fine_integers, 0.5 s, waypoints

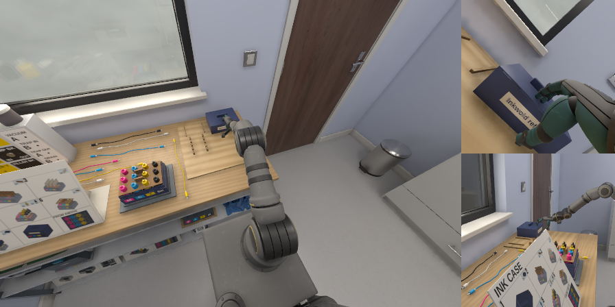R 728 -90 69, 46 0 -89, 89 0 46, 66, tips 13 0 104, 20 78 105, 5 80 105. Base. Camera 12 133 711, 60 -21 -78, -33 -94 0
72790,-9042,6874,19479,19526,4745,6610,1253,47,10431,2004,7823,10510,535,8011,10550,0,0,0

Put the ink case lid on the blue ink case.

72675,-9123,6706,19568,19596,4639,7954,1033,-1129,10231,1906,7364,10603,643,9037,10412,14,55,0
